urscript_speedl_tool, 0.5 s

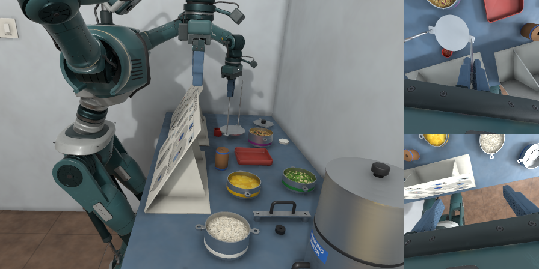R -6 118 661, 0 100 0, 4 0 -100, 110. L 134 279 1163, 0 100 1, -48 1 -88, 6. Base. Camera 521, 2 38 93, 100 -5 0

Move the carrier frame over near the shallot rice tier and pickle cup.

speedl(in_tool([0.000, 0.000, 0.000, 0.00, 0.00, 0.00]), a=5) # right
rq_move(0) # right
speedl(in_tool([0.007, 0.082, 0.065, 0.00, -0.01, 0.17]), a=5) # left
rq_move(255) # left
set_base([0.000, 0.000, 0.000])
